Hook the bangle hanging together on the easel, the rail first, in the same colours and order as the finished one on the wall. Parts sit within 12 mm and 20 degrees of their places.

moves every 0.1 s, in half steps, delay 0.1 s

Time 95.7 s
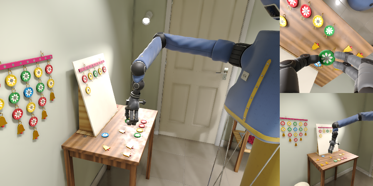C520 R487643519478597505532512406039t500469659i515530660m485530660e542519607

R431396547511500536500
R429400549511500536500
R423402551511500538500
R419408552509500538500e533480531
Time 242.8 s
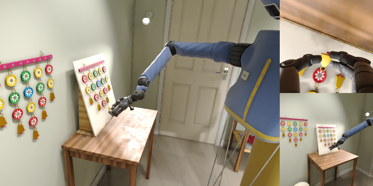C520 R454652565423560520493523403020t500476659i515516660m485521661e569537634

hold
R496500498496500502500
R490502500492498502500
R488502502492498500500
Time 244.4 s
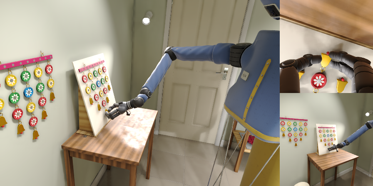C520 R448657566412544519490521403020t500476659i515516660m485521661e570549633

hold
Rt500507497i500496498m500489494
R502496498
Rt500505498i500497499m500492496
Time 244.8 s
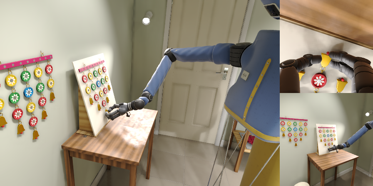C520 R448657566410540519489521403020t500476659i515516660m485521661e569551632

Rt500502500i500499500m500497499
R502498498t500499500i500501500m500501500
R504498498t500498500i500502500m500502500
R506496498t500496500i500504500m500504500
R516492496t500495500i500506500m500505500
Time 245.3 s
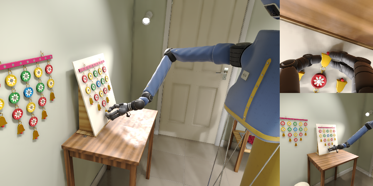C520 R448658566410540519489521403022t500475659i515517660m485522661e569551632

R528490493t500499499i500506500m500502499e514510510
R542486491t500492501i500513500m500509499e522512516
R552486495i500512500m500509499e532516521
R562484501498500494500e555512537
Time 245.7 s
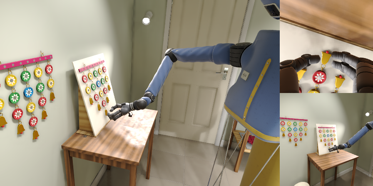C520 R453657565411540519489521403033t500471659i515525660m485527661e572552634

R568486515498500486500t500498499
R575490533496500478500
R577494549494498474500
R577498565493500472500
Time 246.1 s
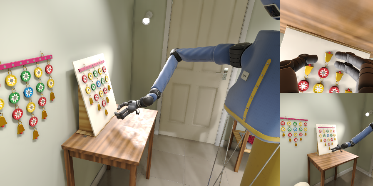C520 R467655568415549518490520403047t500465659i515534660m485534660e585551644

R571502573494500474500
R555504565496500482500e569470533
R539506551498500488500
R523504532
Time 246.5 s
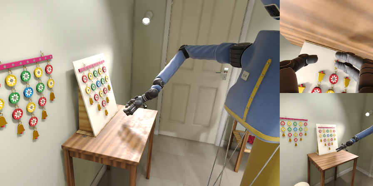C520 R482655582423562516494517402047t500465659i515534660m485534660e604544653

R514500518500500496500
R508498508
R504496504
hold
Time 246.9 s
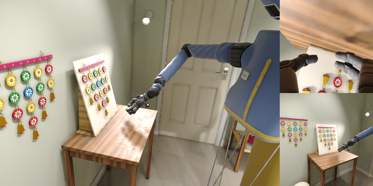C520 R485657587425565515495517402047t500465659i515534660m485534660e608543655

hold
hold
hold
hold
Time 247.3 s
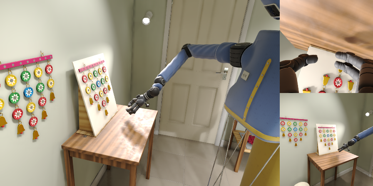C520 R485656588426565515495517402047t500465659i515534660m485534660e609543655

hold
hold
hold
hold
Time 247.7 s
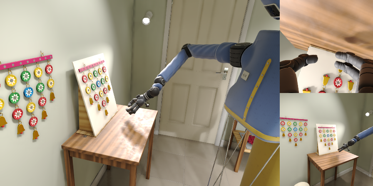C520 R485656588426565515495517402047t500465659i515534660m485534660e609543655

done
